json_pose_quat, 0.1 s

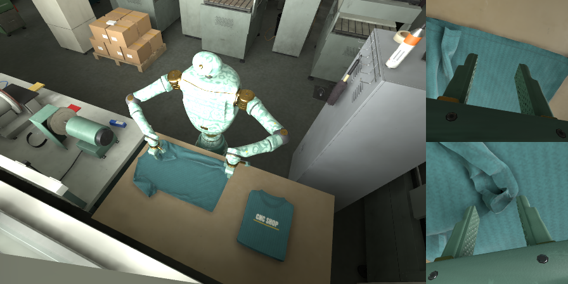R 425 -242 48, -1 0 -100, 100 0 -1, 45. L 431 299 193, 0 0 -100, 100 1 0, 45. Base. Camera 992 391 1283, -55 -21 -81, -38 92 2
{"right": {"position": [0.425, -0.242, 0.048], "rotation": [0.001, -0.709, -0.706, 0.003], "gripper": 0.045}, "left": {"position": [0.431, 0.299, 0.193], "rotation": [0.001, -0.703, -0.711, 0.000], "gripper": 0.045}, "base": [0.000, 0.000, 0.000]}

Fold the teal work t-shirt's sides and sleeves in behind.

{"right": {"position": [0.424, -0.243, 0.031], "rotation": [0.000, -0.709, -0.706, 0.001]}, "left": {"position": [0.431, 0.298, 0.193]}}
